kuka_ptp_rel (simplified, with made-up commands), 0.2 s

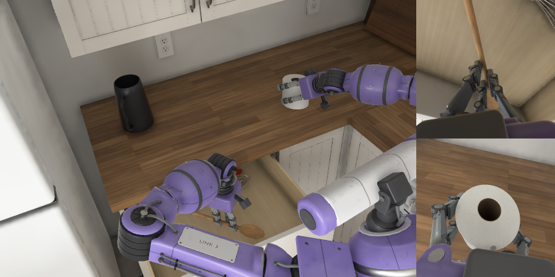R joints 131 78 -97 87 -114 37 -125, 868 -257 250, 81 9 -58, 6 -100 -7, 97. L joints 130 84 -99 119 -83 73 -79, 533 199 95, 0 -1 -100, 66 -76 1, 10. Torso joints 292. Camera -210 475 1119, 73 -24 -64, -39 -92 -10

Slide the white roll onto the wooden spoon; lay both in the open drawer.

R: PTP_REL {A1 2.52, A2 -1.05, A3 0.96, A4 -1.24, A5 9.22, A6 5.94, A7 -3.01}
R: GRIP(95.2)
L: PTP_REL {A1 6.48, A2 0.68, A3 0.11, A4 0.01, A5 4.66, A6 4.27, A7 -1.90}
L: GRIP(0.0)
SET_torso({t1 -0.9})
